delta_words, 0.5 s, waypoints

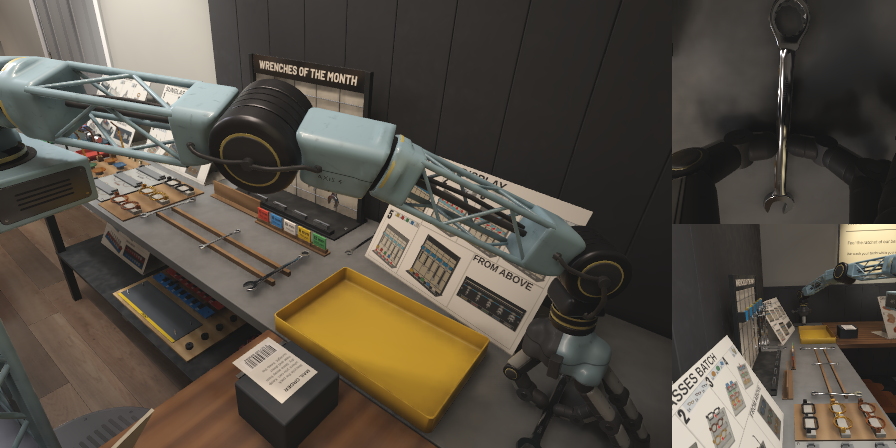R 370 582 446, 8 99 -7, 75 -11 -65, 7, tips 0 -17 157, 30 117 163, 0 13 159, -30 114 165. Camera 1437, 1 48 88, 100 -3 0

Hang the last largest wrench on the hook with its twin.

R left 15 up 82 away 4 tipaway 0 close 7t500505498i500492506m500493497r500495504
